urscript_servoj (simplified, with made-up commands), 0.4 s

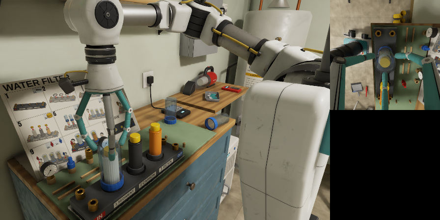R joints 115 5 -92 96 -69 88 -68, 361 151 156, 0 0 -100, 93 -37 0, 59, tips 0 -36 200, 31 18 199, -31 18 199. Torso joints 323. Base. Camera -37 363 433, 66 -65 -38, -70 -71 2
servoj([2.0012, 0.0872, -1.6048, 1.6805, -1.2029, 1.5309, -1.1812])
rq_move(169)
set_thumb([0.000, -0.036, 0.200])
set_index([0.031, 0.018, 0.199])
set_middle([-0.031, 0.018, 0.199])
set_torso([0.323])
set_base([0.000, 0.000, 0.0000])

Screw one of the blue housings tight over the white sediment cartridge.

servoj([1.9062, 0.0812, -1.5055, 1.6768, -1.2868, 1.6261, -2.2463])
set_base([0.000, 0.000, 0.0002])
